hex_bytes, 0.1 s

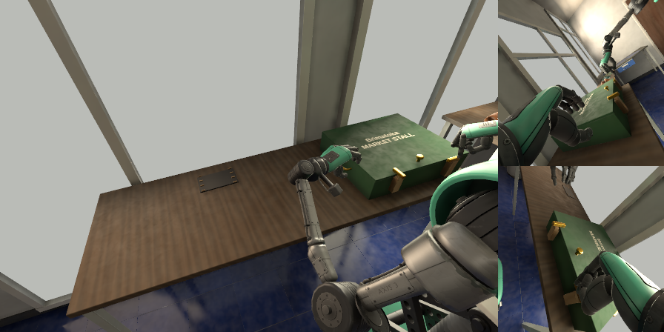R 698 548 655, -5 100 3, -88 -6 47, 0, tips 21 44 80, 18 48 125, 6 43 74, -10 40 66, -22 38 60. L 293 521 593, 57 74 35, -63 67 -40, 45, tips 15 -17 125, 21 -77 126, 4 -77 125, -12 -77 122, -28 -79 109. Base. Camera 700, -5 63 77, 100 8 0

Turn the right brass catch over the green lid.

800800800800800800FFF80080080080080080080080080080080080080080080080080080080080080087A800800800800800800800800800800800800800800800800800800
